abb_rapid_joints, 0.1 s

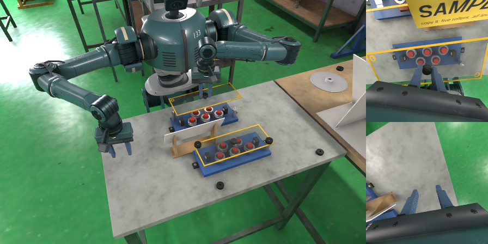R joints 106 70 -102 109 -84 90 -132, 420 -343 991, 1 1 -100, -17 -98 -1, 45. L joints 95 22 -79 128 -79 98 -92, 272 38 1020, 0 1 -100, -34 -94 -1, 23. Torso joints 386. Base. Camera 972 -291 1656, -66 21 -72, 34 94 -3
T_ROB_R: MoveAbsJ [106.2,70.0,-102.3,108.8,-83.9,90.5,-131.7], vmax, fine, tool0;
T_ROB_R: g_MoveTo 44.6;
T_ROB_L: MoveAbsJ [94.5,21.7,-79.4,128.4,-78.9,97.5,-92.1], vmax, fine, tool0;
T_ROB_L: g_MoveTo 22.7;
Set_torso [386.3];
Set_base [0.0,0.0,0.0];

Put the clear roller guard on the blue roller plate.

T_ROB_R: MoveAbsJ [106.2,70.1,-102.3,108.8,-83.9,90.4,-131.7], vmax, fine, tool0;
T_ROB_L: MoveAbsJ [90.5,21.9,-83.7,129.8,-85.3,95.0,-92.4], vmax, fine, tool0;
T_ROB_L: g_MoveTo 13.0;
